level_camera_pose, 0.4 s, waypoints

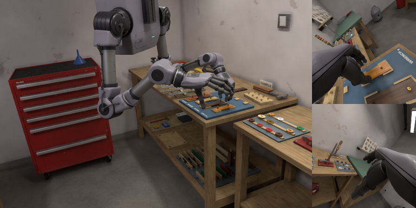R 189 330 855, 56 83 -9, 78 -56 -27, 96, tips 15 -12 123, 26 105 124, 5 106 125, -16 106 122, -40 102 103. L 337 520 1345, 0 100 -1, -39 1 92, 42, tips 15 -18 125, 23 -76 126, 5 -75 126, -11 -40 66, -27 -38 59. Base. Camera 606, -3 36 93, 100 8 0
R547583464556583491578444473096t500500500i500500500m500500500r500500500l500500500 L584630586500600499461501592042t500500500i500500500m500500500r500500500l500500500 B500500500

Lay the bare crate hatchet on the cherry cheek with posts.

L584630586500600499461501592043i500501500r500499499 B459506547
